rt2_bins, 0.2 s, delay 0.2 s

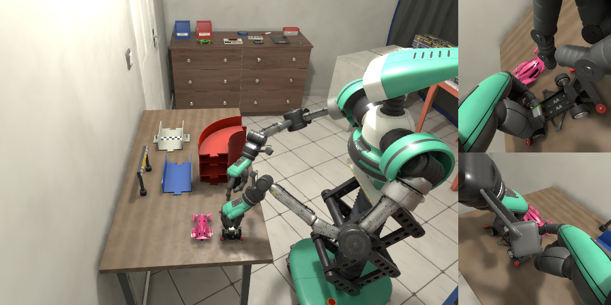R 547 20 917, -9 34 -94, 90 43 7, 0, tips 33 78 95, 29 109 121, 5 41 64, -10 37 59, -22 37 55. L 591 140 865, 3 14 -99, -100 -4 -4, 8, tips 15 -31 124, 16 -62 126, 7 -45 63, -10 -43 56, -22 -41 51. Base. Camera 669 899 1763, -7 -80 -59, -100 7 2

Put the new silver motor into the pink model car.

0 128 128 128 128 128 128 255 128 128 128 128 128 128 128 128 128 128 128 128 128 128 128 128 128 122 128 128 128 255 128 128 128 128 128 128 128 128 128 128 128 128 128 128 128 128 128 128
